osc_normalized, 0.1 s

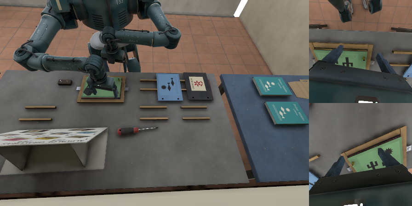R 468 -127 938, -2 0 -100, -48 -88 1, 100. L 308 -39 937, 2 0 -100, 48 88 0, 100. Base. Camera 946 -82 1583, -47 23 -85, 34 94 7

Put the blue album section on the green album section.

[-0.035, 0.013, 0.003, -0.008, -0.004, -0.234, -0.82, 0.060, 0.156, 0.006, 0.006, 0.003, -0.234, -0.82, 0.000, 0.000, 0.000]
